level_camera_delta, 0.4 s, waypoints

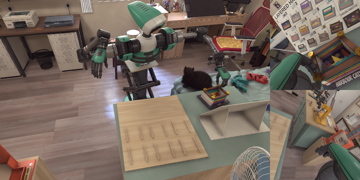R -203 616 882, 0 100 0, -27 0 -96, 96, tips 15 -12 123, 21 106 124, 4 106 125, -13 107 122, -28 104 102. L 651 825 1001, 1 100 1, -42 0 91, 17, tips 15 -31 124, 24 -63 126, 7 -64 125, -10 -43 56, -22 -42 51. Base. Camera 925, 0 66 75, 100 0 0

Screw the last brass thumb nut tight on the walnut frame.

R500500500t500500500 L501500500500583501485t501489497i499508498m500506498r500500500l500500500 B500500500
